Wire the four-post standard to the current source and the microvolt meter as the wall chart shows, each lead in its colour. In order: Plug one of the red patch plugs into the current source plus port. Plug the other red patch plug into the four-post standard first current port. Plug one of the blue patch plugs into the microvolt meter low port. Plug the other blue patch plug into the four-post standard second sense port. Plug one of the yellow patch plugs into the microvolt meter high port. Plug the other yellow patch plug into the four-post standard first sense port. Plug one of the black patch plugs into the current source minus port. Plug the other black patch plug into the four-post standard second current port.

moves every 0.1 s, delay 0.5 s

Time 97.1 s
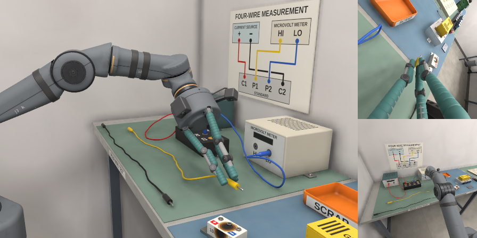C514 R527566400539565434533424444014e442517433

R505492534496471501500
R506495533496471502500
R506498532496472502500
R507501532497473501500
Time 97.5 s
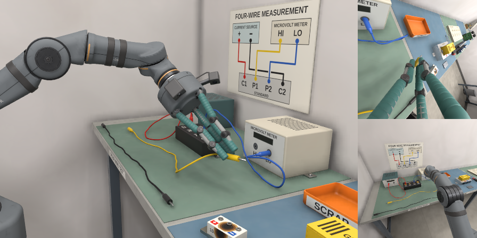C514 R528557413560562450553422466014e429510431

R508505528497476501500
R507508524497479501500
R507509520498482501500
R507509516499485501500
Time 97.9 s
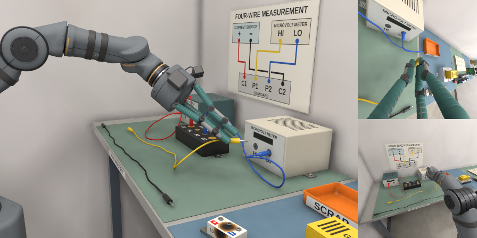C514 R530554428575561476563422498014e419504426

R507511514499487501500
R507513514498488501500
R508514512498490501500
R508514510499492500500
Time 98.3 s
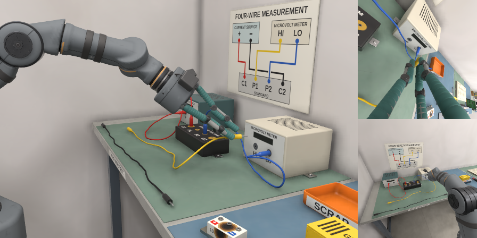C514 R533556440579562500560423523014e418502423

R507514508500495500500
R506512505500497500500
R504507503
R501502501
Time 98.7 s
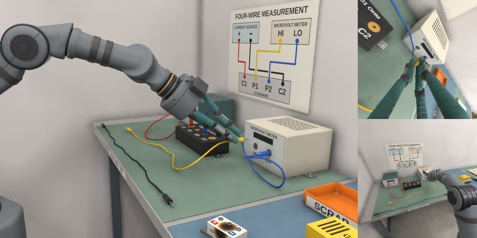C514 R536560446577563513556425535014e422503422

hold
hold
hold
hold
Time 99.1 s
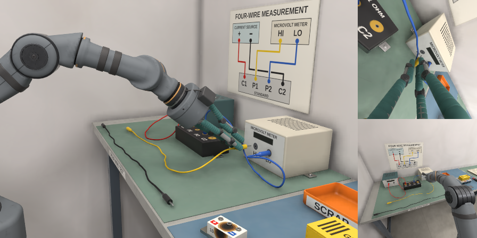C514 R539566449575563518553425541014e427508422

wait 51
R501500501
R502501501
R503501502
R504501502
R504501502
R504501502
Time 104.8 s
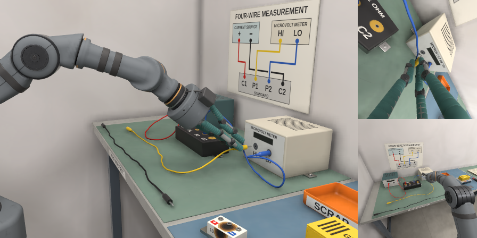C514 R539567449575563519553425541014e427508423

R504500502
R505499502
R505500502
R505500502
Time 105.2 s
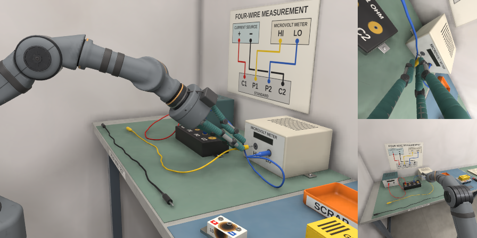C514 R540567450575563519553425541014e428509423

R503500502
R502500501
hold
hold
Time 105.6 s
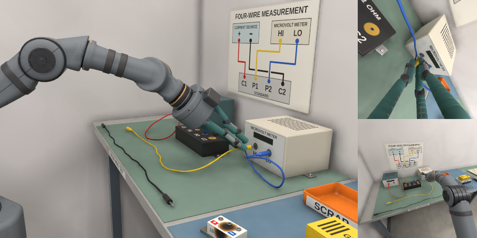C514 R542567451575563519553425541014e430510424

hold
R506500502
R510500504500499499500
R512499505500499498500
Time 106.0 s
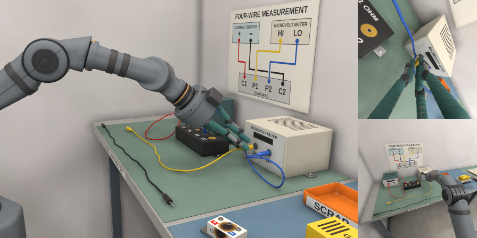C514 R543567452575564519553426541014e431510425

R511498504500500497500
R514498505500500496500
R513498505501499496500
R513498505
R512498505
